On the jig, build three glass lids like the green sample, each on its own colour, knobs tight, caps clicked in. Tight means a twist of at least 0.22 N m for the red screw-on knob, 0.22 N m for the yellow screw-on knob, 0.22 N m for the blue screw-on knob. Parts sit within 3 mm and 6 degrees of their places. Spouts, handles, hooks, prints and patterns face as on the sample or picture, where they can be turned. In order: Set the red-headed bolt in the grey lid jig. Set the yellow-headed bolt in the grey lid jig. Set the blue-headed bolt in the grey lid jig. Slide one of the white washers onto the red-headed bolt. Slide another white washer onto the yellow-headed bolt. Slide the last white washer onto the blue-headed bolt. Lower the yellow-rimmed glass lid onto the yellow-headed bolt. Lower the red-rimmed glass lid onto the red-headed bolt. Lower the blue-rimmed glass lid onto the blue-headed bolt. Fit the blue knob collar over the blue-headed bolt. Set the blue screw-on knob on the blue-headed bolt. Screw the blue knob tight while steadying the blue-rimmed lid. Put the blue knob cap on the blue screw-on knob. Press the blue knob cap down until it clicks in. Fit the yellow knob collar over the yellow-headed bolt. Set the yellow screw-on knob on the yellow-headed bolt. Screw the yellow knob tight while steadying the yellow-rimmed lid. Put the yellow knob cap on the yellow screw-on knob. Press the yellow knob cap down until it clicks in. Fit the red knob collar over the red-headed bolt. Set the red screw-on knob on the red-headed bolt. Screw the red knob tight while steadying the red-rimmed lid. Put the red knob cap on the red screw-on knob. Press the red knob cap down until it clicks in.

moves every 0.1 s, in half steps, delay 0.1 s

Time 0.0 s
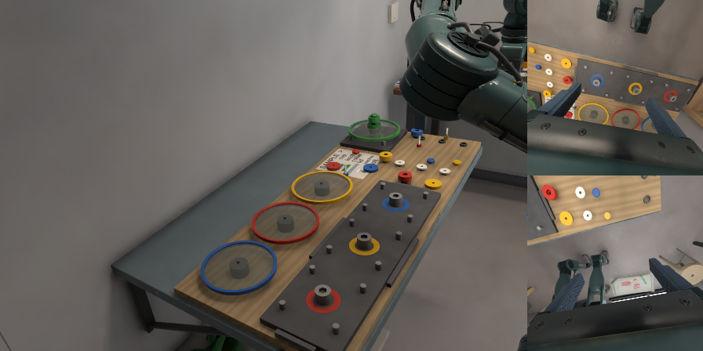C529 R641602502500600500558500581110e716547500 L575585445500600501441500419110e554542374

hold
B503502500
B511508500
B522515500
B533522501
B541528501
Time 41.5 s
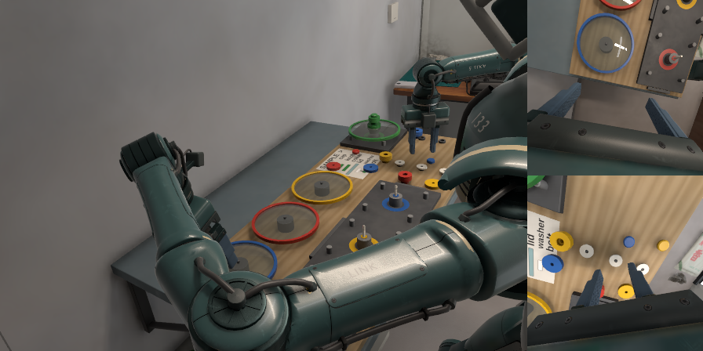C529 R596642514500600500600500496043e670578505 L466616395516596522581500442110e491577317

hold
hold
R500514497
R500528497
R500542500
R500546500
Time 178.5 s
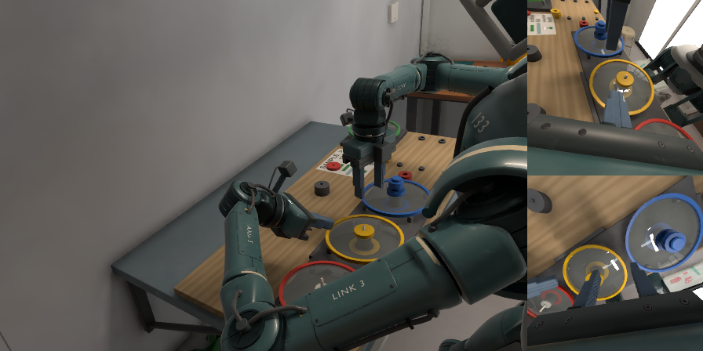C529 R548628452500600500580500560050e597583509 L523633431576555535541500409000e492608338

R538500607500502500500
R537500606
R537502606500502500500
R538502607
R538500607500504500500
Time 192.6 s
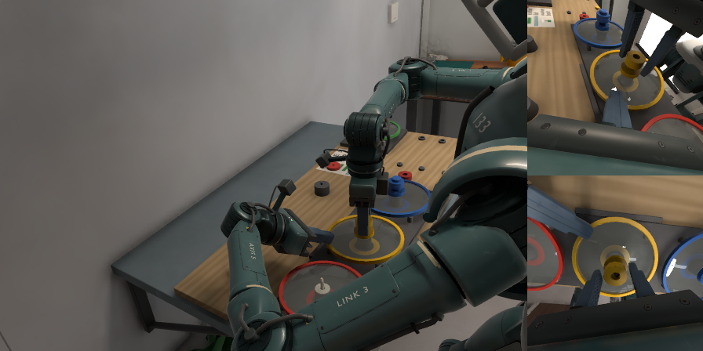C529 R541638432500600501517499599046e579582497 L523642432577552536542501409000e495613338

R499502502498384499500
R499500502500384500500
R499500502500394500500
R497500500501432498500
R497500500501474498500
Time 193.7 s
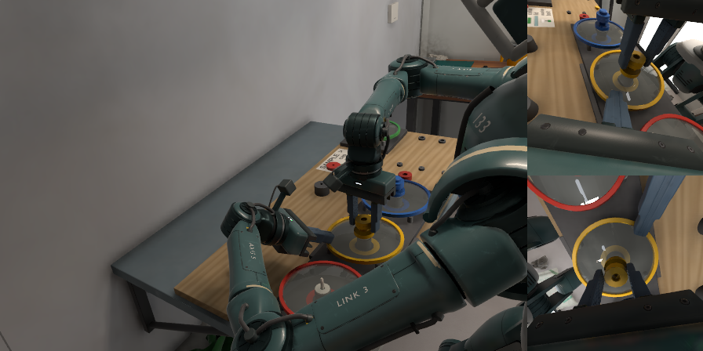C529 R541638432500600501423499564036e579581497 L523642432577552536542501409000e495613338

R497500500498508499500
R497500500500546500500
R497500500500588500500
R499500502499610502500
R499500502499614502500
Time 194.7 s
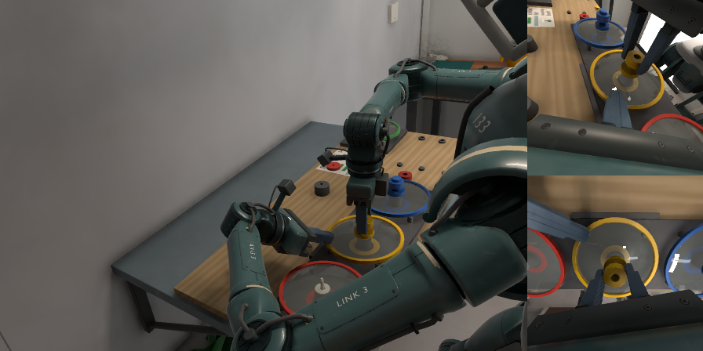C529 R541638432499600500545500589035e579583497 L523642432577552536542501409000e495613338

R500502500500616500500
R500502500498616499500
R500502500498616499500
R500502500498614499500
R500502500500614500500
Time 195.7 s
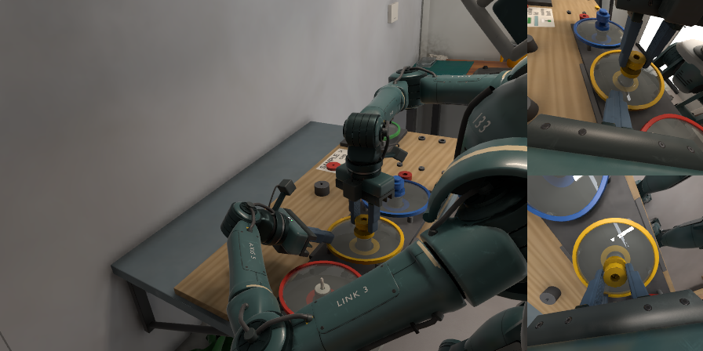C529 R541638432500600501556501417035e579588497 L523642432577552536542501409000e495613338

R498502499500616500500
R498502499499616502500
R497502500499616502500
R497502500499616502500
R497502500499616502500
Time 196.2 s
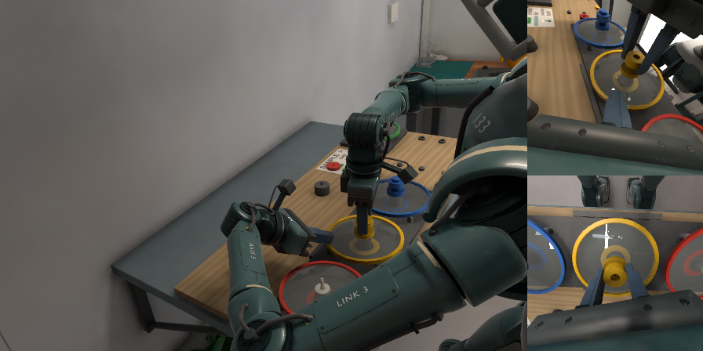C529 R541638432500600501457501410035e580591496 L523642432577552536542501409000e495613338

R497502500499614502500
R497502500499616502500
R497502500500616500500e500508497
R497502500500608500500
R499502502500570500500
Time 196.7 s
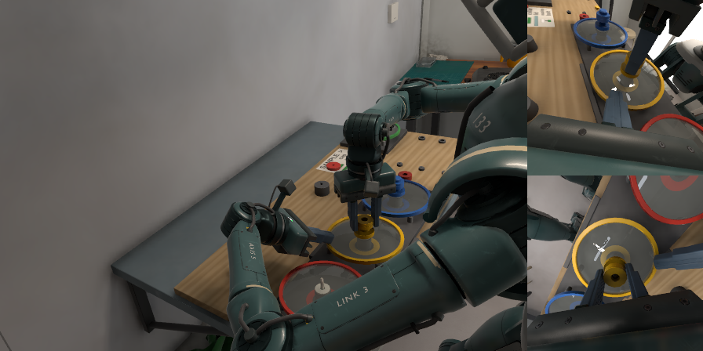C529 R541638432500600501400500491035e580594496 L523642432577552536542501409000e495613338

hold
R499502502500504500500
hold
R499502502500500500511
hold
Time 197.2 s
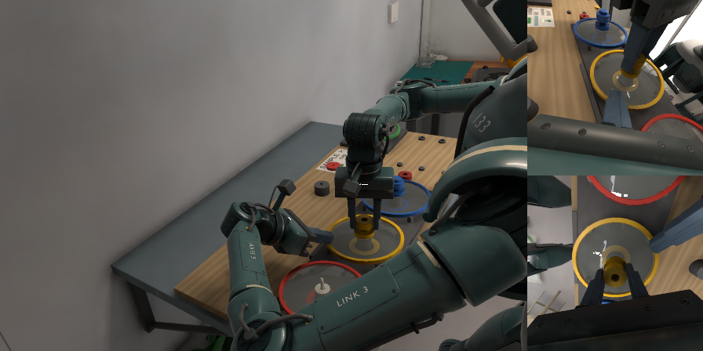C529 R541638432500600501402500522035e580595495 L523642432577552536542501409000e495613338

hold
hold
R497502500500492500500
R497502500500454500500
R497500500500414500500
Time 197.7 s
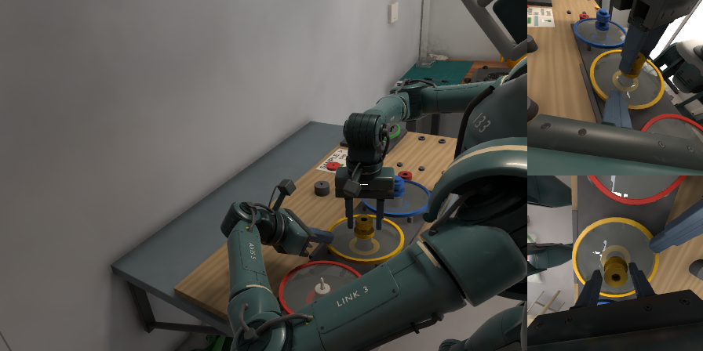C529 R541639432500600501402500520046e580595496 L523642432577552536542501409000e495613338

R499500502500392497500
R499500502500386497500
R496502502500384500500
R497502500500384500500
R497500500498386499500
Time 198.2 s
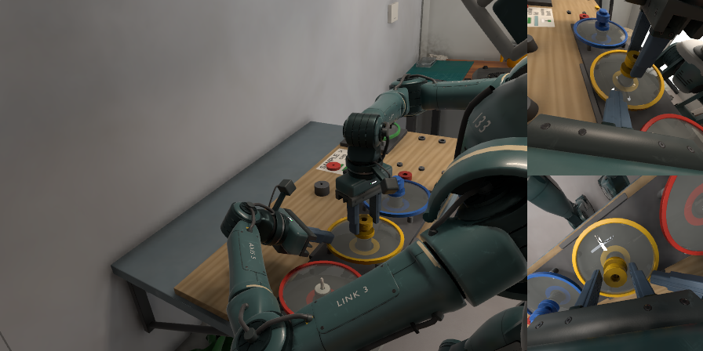C529 R541639432500600501424500435046e580592496 L523642432577552536542501409000e495613338

R497500500500386497500
R499502502501386498500
R499502502500384500500
R499500502498386499500
R497500500498386499500
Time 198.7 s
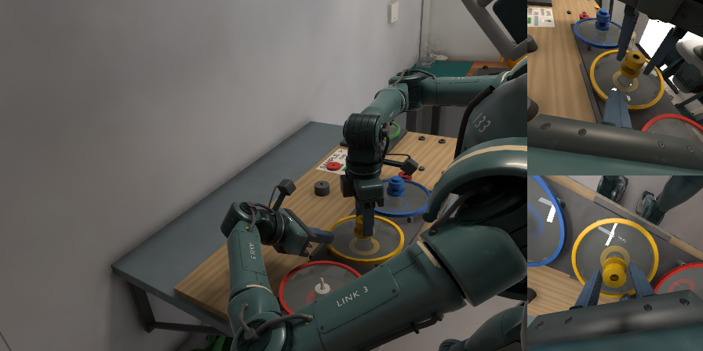C529 R541639432500600501517501401046e579589497 L523642432577552536542501409000e495613338

R497502500501386498500
R497502500501386498500
R497500500498384499500
R499500502498386499500
R499502502500386500500
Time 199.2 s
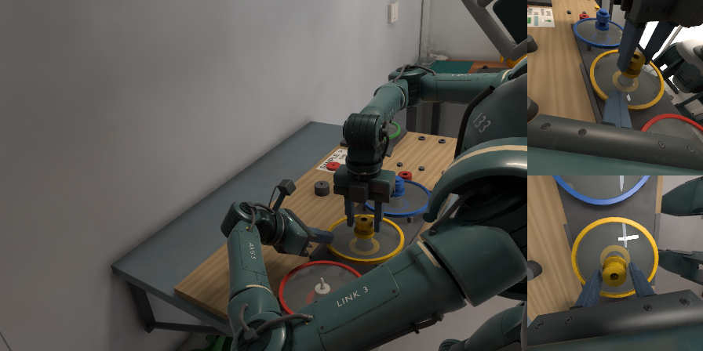C529 R541639432500600501593500464046e579586497 L523642432577552536542501409000e495613338

R499502502501386498500
R497500500500386497500
R497500500500386497500
R497502500498384499500
R499502502500384500500e498486499
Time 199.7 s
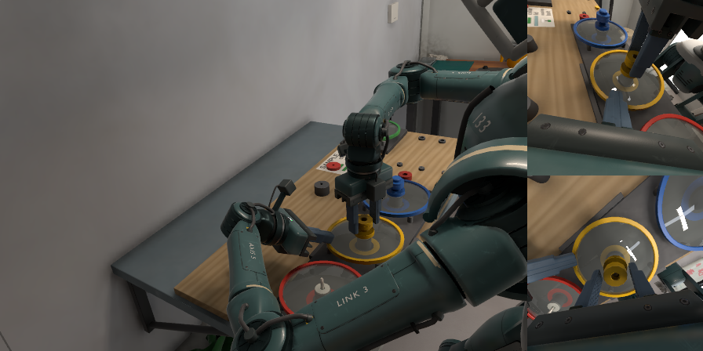C529 R541638432500600501579500561046e579584497 L523642432577552536542501409000e495613338

R499502502500386500500
R497500500501386498500
R497500500500386497500
R499500502500384497500
R499502502500386500500
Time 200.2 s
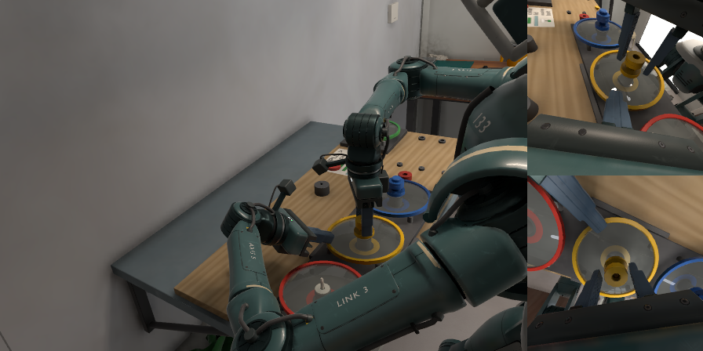C529 R541638432500600501488499599046e579582497 L523642432577552536542501409000e495613338

R499502502500394500500
R497502500500432500500
R497500500500474500500
hold
hold
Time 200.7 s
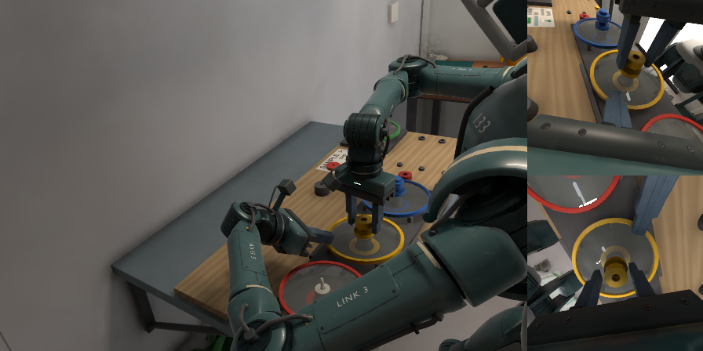C529 R541639432499600501426499567046e579581497 L523642432577552536542501409000e495613338

R499502502
hold
hold
R496504502
hold
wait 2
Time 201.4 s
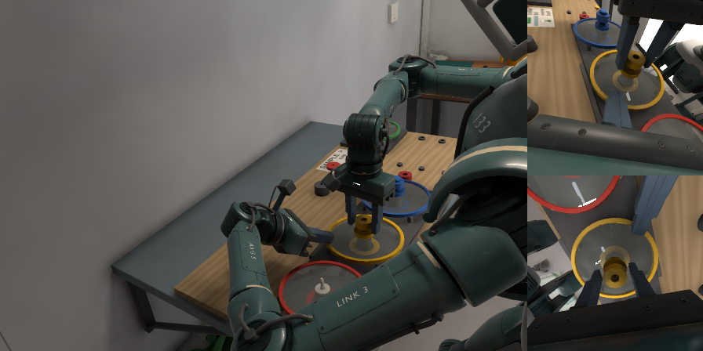C529 R541639432499600501426499567046e579581497 L523642432577552536542501409000e495613338

R497502500500500497460
R497502500500500497460
R499500502500500500460
R499500502500500500465
R499500502500500500500
hold
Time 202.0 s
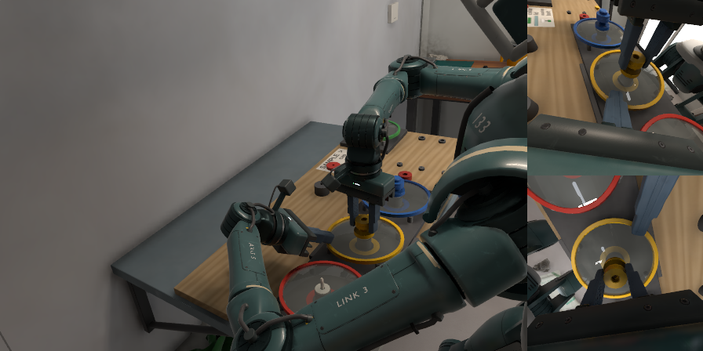C529 R541639432500600501426499567034e579581497 L523642432577552536542501409000e495613338

R499500502500524500500
R499500502500568500500
R499500502500600500500
R499500502500612500500
R499502502500614500500
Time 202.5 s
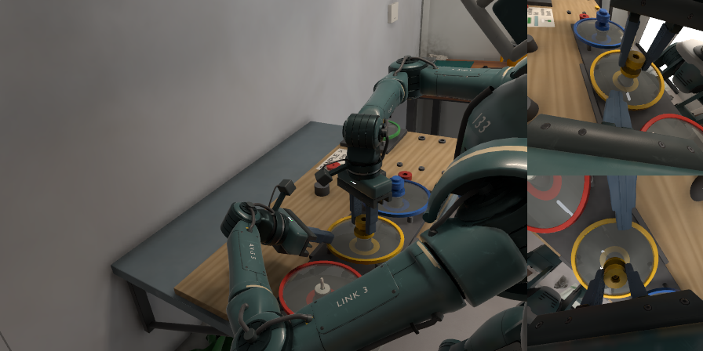C529 R541639432500600501459499591034e579582497 L523642432577552536542501409000e495613338

R500502500500614500500
R498502499499614502500
R498502499499614502500
R498502499499614502500
R498502499499616502500
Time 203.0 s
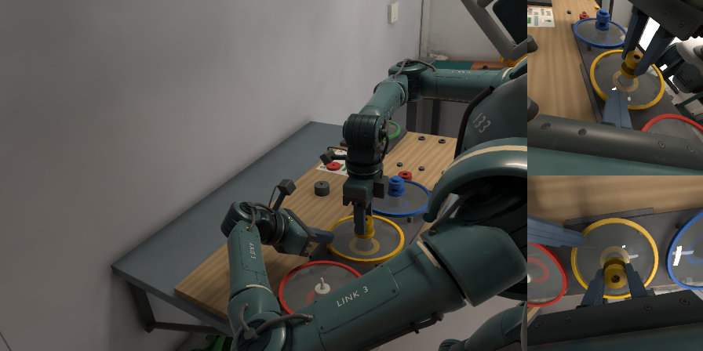C529 R541639432500600501557499582034e579584497 L523642432577552536542501409000e495613338

R498502499499616502500
R496502499499614502500
R496502499499614502500
R496502499499614502500
R496502499498616503500
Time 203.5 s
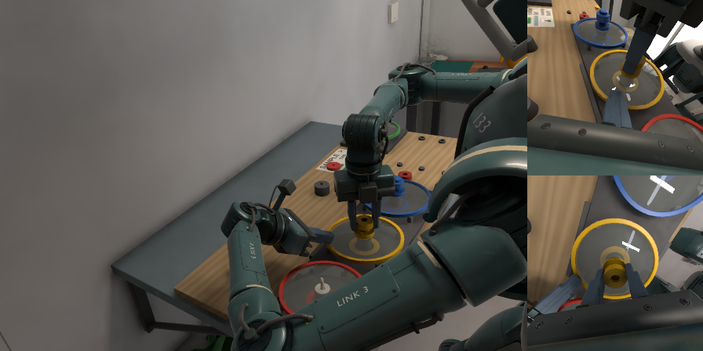C529 R541639432501600501600499494034e579586497 L523642432577552536542501409000e495613338

R496502499499614504500
R494502501500614503500
R494502501500614503500
R494502501500616503500
R496502502500616503500
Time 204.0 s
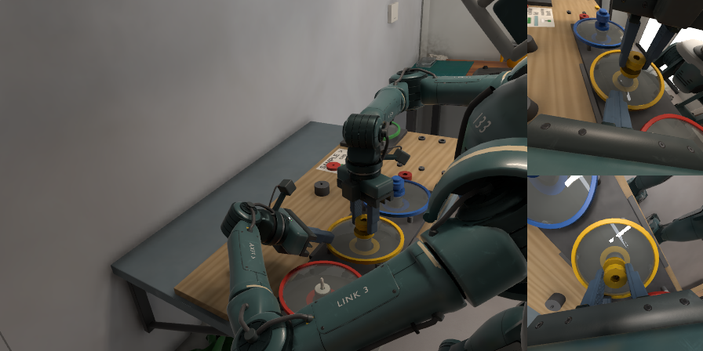C529 R541639432500600501546500411034e579589497 L523642432577552536542501409000e495613338

R496502502499614502500
R495502504500616500500
R495502504500616500500
R496502502502614501500
R498502503502616501500 L501528496
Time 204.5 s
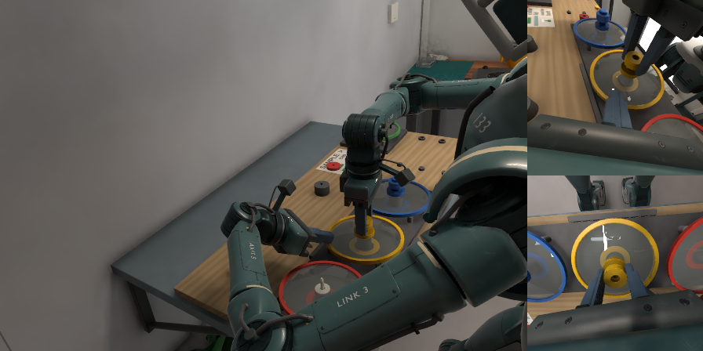C529 R541639432500600500448500415034e580592496 L523642432577552536542501409000e495613338

R498502503502614501500
R498502503502614501500
R498502503500616500500
R498502503500592500500
R498502503500546500500
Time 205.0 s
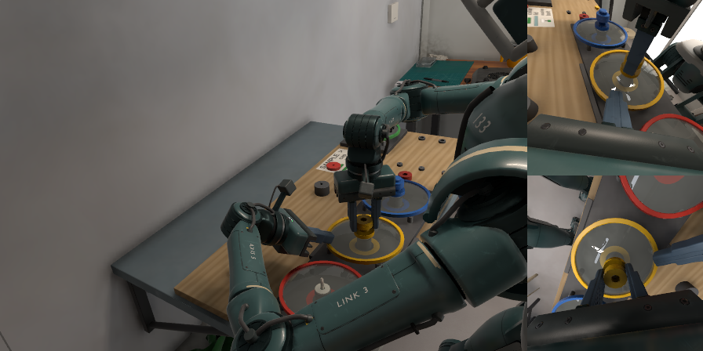C529 R541639432499600500400499501034e580596495 L523642432577552536542501409000e495613338

R498502503501512498500
hold
hold
R498502503500500500512
hold
